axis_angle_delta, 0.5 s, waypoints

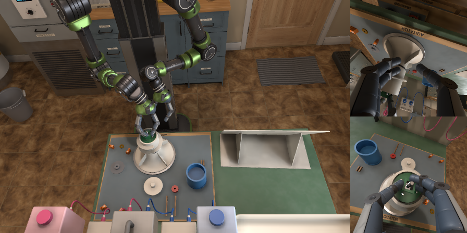R 461 38 1021, 68 0 -73, 26 -93 25, 15, tips 0 -18 146, 12 10 144, -12 19 147. L 329 85 946, 60 -15 -79, -4 97 -22, 32, tips 0 25 145, 12 -24 147, -12 -24 147. Base. Camera 1101 234 1983, -60 -6 -80, 2 100 -9

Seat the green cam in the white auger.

right position: 0.2 0.0 -0.1; rotation: -0.38 0.31 0.87 0.1; gripper: 0.0; thumb: 0.0 0.8 -0.2; index: 0.0 0.0 0.0; middle: 0.0 -1.3 -0.5
left position: 0.0 0.0 0.0; gripper: 3.2; thumb: 0.0 0.0 0.0; index: 0.0 0.0 0.0; middle: 0.0 0.0 0.0
base: 0.0 0.0 0.0
